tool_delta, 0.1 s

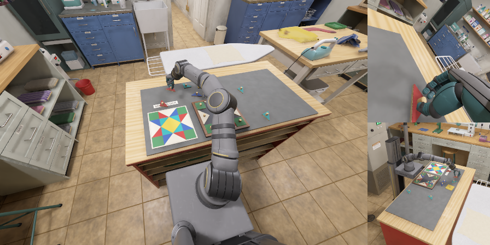R -85 537 677, -2 100 3, -61 -3 79, 18, tips 13 25 105, 17 55 105, 3 55 105. Base. Head -14 54. Camera 573, 0 81 58, 100 0 0

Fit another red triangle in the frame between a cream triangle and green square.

R499499503500500500499t500501500i500500500m500499500 B500500500
